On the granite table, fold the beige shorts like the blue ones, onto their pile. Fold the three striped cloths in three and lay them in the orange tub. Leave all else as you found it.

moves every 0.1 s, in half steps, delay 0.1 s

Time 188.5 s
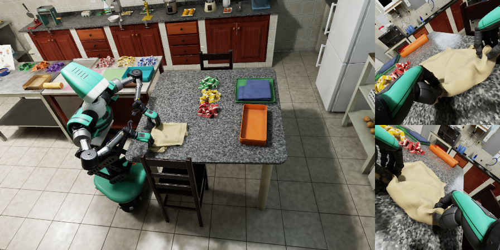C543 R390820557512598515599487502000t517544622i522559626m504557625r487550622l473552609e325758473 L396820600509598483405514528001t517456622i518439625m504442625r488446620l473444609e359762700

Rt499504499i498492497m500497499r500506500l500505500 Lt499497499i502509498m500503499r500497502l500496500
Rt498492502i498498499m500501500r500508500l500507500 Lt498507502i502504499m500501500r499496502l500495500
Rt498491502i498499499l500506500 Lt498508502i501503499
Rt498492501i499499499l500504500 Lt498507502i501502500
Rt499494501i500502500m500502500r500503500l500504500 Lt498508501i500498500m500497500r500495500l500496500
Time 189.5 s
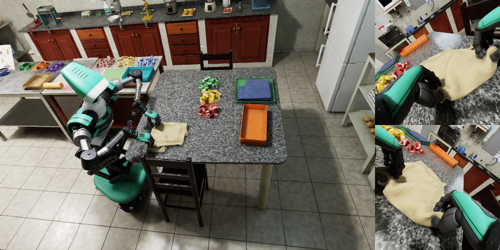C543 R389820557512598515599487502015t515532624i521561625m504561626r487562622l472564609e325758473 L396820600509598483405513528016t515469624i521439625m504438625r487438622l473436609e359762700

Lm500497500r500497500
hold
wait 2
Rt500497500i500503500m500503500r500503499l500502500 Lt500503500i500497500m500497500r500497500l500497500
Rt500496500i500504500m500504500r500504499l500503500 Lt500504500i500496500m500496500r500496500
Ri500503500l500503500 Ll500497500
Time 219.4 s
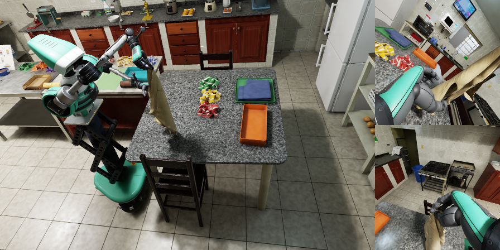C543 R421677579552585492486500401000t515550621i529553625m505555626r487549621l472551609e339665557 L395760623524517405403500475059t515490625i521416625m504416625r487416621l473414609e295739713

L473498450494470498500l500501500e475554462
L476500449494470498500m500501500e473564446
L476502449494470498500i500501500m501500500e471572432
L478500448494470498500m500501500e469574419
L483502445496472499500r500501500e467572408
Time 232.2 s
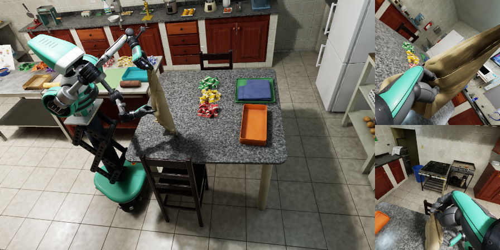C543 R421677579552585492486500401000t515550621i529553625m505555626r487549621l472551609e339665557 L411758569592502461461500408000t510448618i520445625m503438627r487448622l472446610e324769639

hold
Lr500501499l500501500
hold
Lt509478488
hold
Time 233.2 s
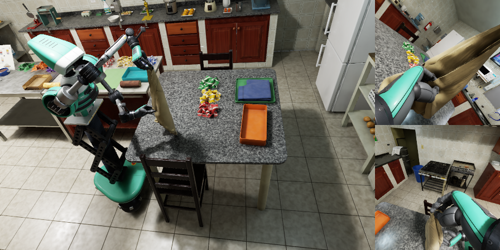C543 R421677579552585492486500401000t515550621i529553625m505555626r487549621l472551609e339665557 L411758569592502461461500408000t510448619i520444625m502438627r487448622l472448609e324769639

hold
hold
hold
hold
hold
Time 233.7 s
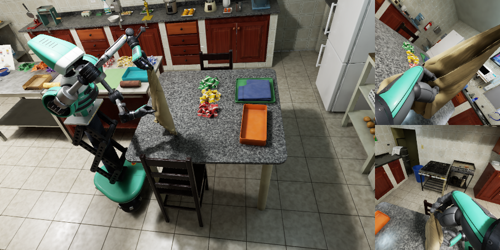C543 R421677579552585492486500401000t515550621i529553625m505555626r487549621l472551609e339665557 L411758569592502461461500408000t510448619i520444625m502438627r487448622l472448610e324769639

hold
hold
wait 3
R509506499501500498500 L490496503502500505500e502500507
R520516497 L479492505505500510500
R534530493499498496500 L469486508507502515500
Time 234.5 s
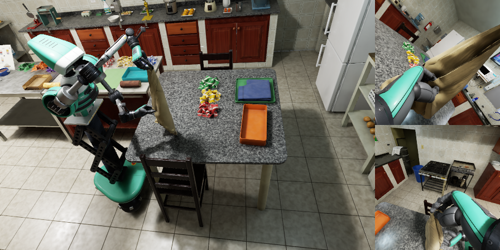C543 R422677579553585493486500401000t515550621i529553625m505555626r487549621l472551609e339665557 L411758570592503461461500408000t510448619i520444625m502438627r487448622l472448609e324769640

R544540490499498496500 L464484513508500520500
R548544485500496494500 L463482514509500522500
R546548484500496494500 L466482513510500525500
R542550483500498494500 L467480514510500525500
R538552484500498494500 L472478513511500523500
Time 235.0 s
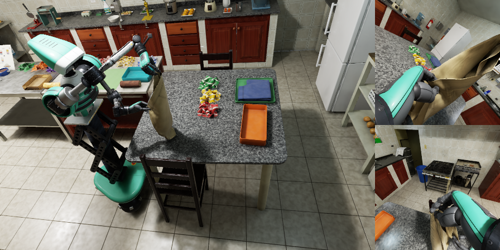C543 R433688576556583494489500401000t515550621i529553625m505555626r487549621l472551609e343672557 L402755573589523462461500408000t510448619i520444625m502438627r487448622l472448609e320771641

R536552483498496493500 L475478517512504521500e500500500
R532554482e516536478 L479480516512508521500
R528556480499496496500 L481480517510510520500
R527558478499496496500 L483480517510510519500
R524558475500496494500 L484480520510510519500
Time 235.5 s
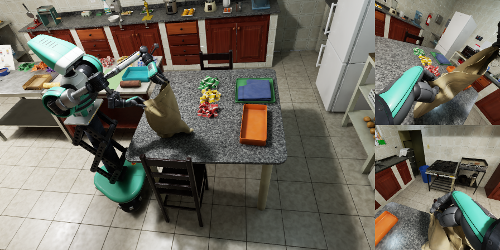C543 R442702571560580495491500400000t515551621i529553625m505555626r487549621l472551609e347680553 L395750577581544461456501410000t510448619i520444625m502438628r487448622l472448609e319771641

R522558474 L487480519510510519500
R518558473499498496500l500499500 L491480520510510519500
R516556474499498496500e510538465 L493480519510510519500
R511548476501498496500e510538465 L497484516507508515500
R507534481501498498500e507530475 L499486510505506510500
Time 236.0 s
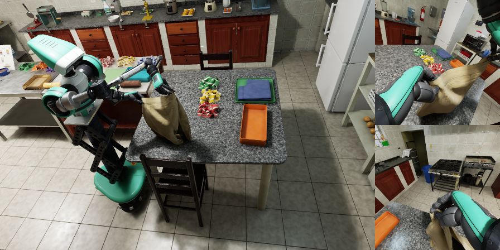C543 R448717565563577496494500400000t515551620i529553625m505556626r487549621l472551609e350688544 L392746582568560459448501415000t510448618i520444625m502437628r487448622l472448609e320771641

R503516491
hold
hold
hold
hold
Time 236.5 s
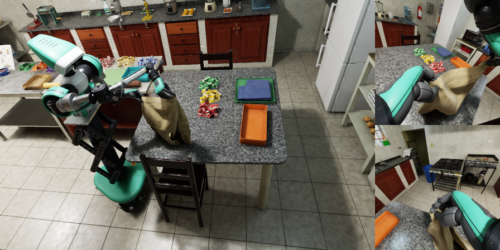C543 R449722562564577497495500400000t515551620i529553625m505556626r487549621l472551609e351692541 L392745583564564458445500416000t510448618i520444625m502437628r487448622l472448609e321770640

R498500499
hold
hold
L497498501
hold
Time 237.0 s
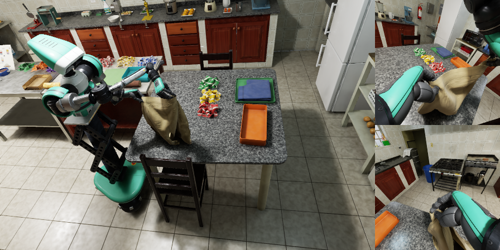C543 R449722562564577497495500400000t515551620i529553625m505556626r487549621l472551609e351692541 L392745583564564458446500416000t510448618i520444625m502437628r487448622l472448609e321770640

hold
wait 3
Rt503516491i491488495m500491496r500503500l500503500
Rt501499500i492496498m500498498r500507500l501506500
Rt500486503i494504500m500502499r500508500l502505499
Rt502484504i497503500m500501499r500508500l501506500
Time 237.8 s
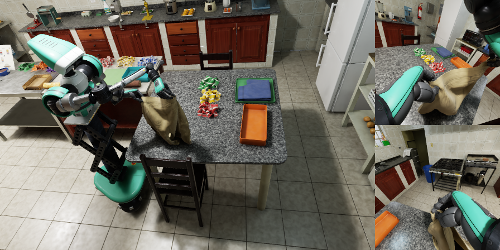C543 R449722562564577497495500400000t512550620i523556626m504557626r488553621l473554609e351692541 L392745583564564458446500416000t510448618i520444625m502437628r487448622l472448609e321770640

Rt504484505i497502500l499505500
Rt502490502i499503500m500502499r500504500l499506500
Rt501495500i500504500m500504500r500504500l499506500
R500500500t500499499
hold
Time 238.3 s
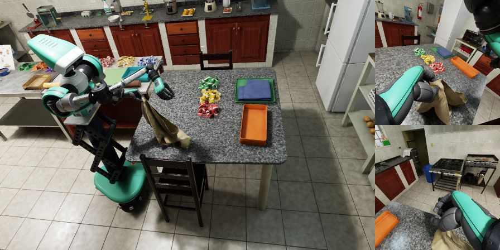C543 R449722562564577497495500400014t516531625i521560625m504561625r487561621l472563609e351692541 L392745583564564458446500416000t510448618i520444625m502437628r487448622l472448609e321770640

Rt499499500i500503500m500503500r500503500l500503500
Rt499496500i500504500m500504500r500504500l500504500
hold
hold
Rt500498500i500502500m500502500r500503500l500502500
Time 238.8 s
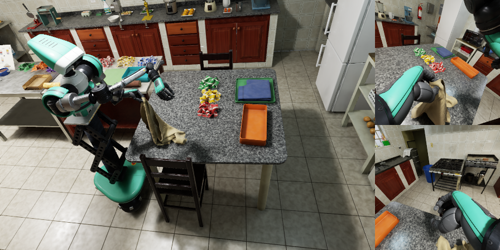C543 R449722562564577497495500400022t515528624i521565625m504565625r487565621l472568609e351692541 L392745583564564458446500416000t510448618i520444625m502437628r487448622l472448609e321770640

Rt500496500i500504500m500504500r500504500l500504500
hold
hold
R498498499i500502500m500501500r500502500l500502500 L499500502
R498492493501498498500i500501500m500501500r500501500 L504500508497504497500
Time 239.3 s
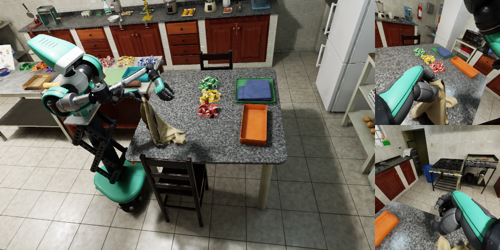C543 R449722562564577497495500400030t514524624i521569625m504569625r487570621l472571609e351692541 L392745583564564458446500416000t510448618i520444625m502437628r487448622l472448609e321770640

R497482484t501498500i500502500m500502500r500502500l500502500 L507500517492508493500
R494474475499498496500 L511500527488514487500
R492470469499496496500t500497500i500502500m500503500r500503500l500502500 L514502537485518484500
R489470464499496496500t500498500i500502500m500502500r500502500 L518502540483520481500
R488474462499496496500t500497500i500503500m500503500r500503500l501503500 L517502542481518481500e470502596
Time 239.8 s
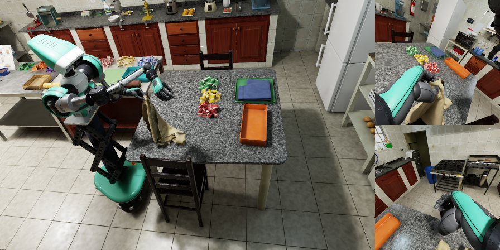C543 R448717557566575498497500400035t515522624i521572625m504572625r487573621l472574609e350690534 L395745588565554446437498423000t510448619i520444625m502438628r487448622l472448609e317772651

R488478462499496496500i500502500 L518502540481518481500
R489480460499494496500t500497500i500502500m500502500r500502500l500503500e487484448 L518502540481520481500
R488482462499494496500 L518500540481520481500
R484488460499496496500t500497500i500503500m500502500r500502500l500503500 L517500542481520481500
R484492460501496496500i500502500l500502500 L519502543481518481500
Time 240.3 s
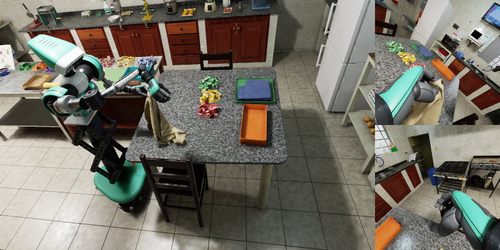C543 R445712547569572501502500400041t515519624i521575625m504575625r487575621l472578609e347687520 L399745598561533428424498435000t510448619i520445625m502438627r487449622l472448609e308770675

R484496460501496496500t500498500i500502500m500502500r500502500l500502500 L519500541483520481500e474462578
R486500463499494496500m500502500r500502500 L518496534489522488500e521422607
R484502467499494496500t500499500i500501500 L516492527496522492500e566374630
R484504467501494496500t500498500i500502500m500502500r500502500l500502500 L518488532501522498500e578336626
R478510460502492494500 L523484544504526501500e561318602
